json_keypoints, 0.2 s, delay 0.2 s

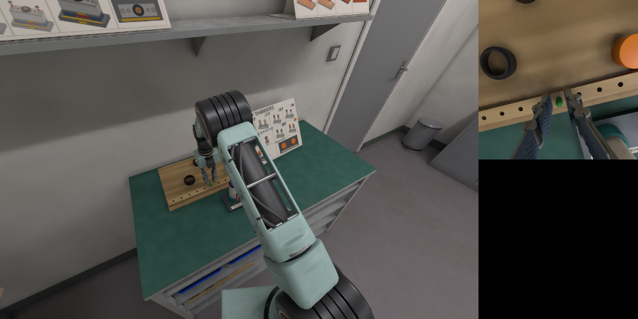R 579 229 61, 0 1 -100, 41 -91 -1, 24. Base. Camera 3 129 735, 72 -5 -69, -7 -100 0
{"arm": {"points": [578.9, 228.0, 181.5, 570.1, 249.3, 61.7, 588.3, 209.2, 61.3]}, "base": [0.0, 0.0, 0.000]}

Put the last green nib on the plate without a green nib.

{"arm": {"points": [577.8, 227.7, 170.5, 569.3, 249.2, 50.7, 587.5, 209.1, 50.3]}}
